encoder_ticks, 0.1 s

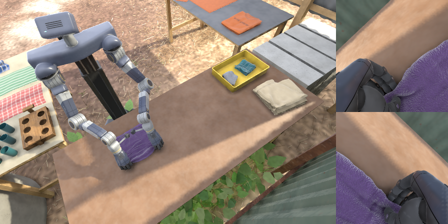R joints 1 44 -36 56 8 -60 28, 650 -53 813, 0 0 -100, 100 7 0, 8, tips 16 40 121, 21 61 124, 4 65 124, -13 64 122, -28 66 109. L joints 23 43 -55 66 16 -60 30, 638 157 813, 1 1 -100, -100 -2 -1, 15, tips 16 -37 121, 21 -65 124, 4 -69 124, -13 -67 122, -27 -69 110. Torso joints 592. Base. Camera 1130 97 1959, -50 20 -84, 50 86 -9
2061,2552,1633,2681,2141,1365,2368,8,16,40,121,21,61,124,4,65,124,-13,64,122,-28,66,109,2315,2541,1424,2797,2230,1361,2393,15,16,-37,121,21,-65,124,4,-69,124,-13,-67,122,-27,-69,110,592,0,0,2048

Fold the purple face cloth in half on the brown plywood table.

2062,2545,1631,2687,2138,1361,2371,3,16,42,120,21,59,123,4,62,124,-13,61,122,-28,63,109,2319,2533,1422,2800,2226,1360,2393,8,16,-40,120,21,-61,123,4,-66,124,-13,-65,122,-27,-66,110,591,0,0,2048
